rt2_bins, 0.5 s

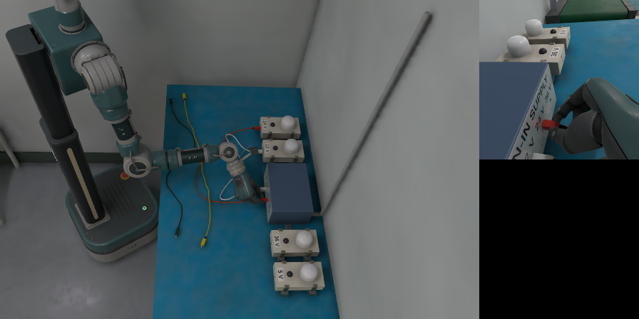R 424 -586 802, 54 -41 -73, -61 -80 0, 0, tips 14 37 124, 16 58 126, 7 45 63, -10 43 56, -22 42 51. Base. Camera -191 -1138 2224, 37 43 -82, 83 -55 9

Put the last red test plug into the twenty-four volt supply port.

0 132 128 128 128 128 128 254 129 127 128 128 128 128 128 128 128 128 128 128 128 128 128 128 128 128
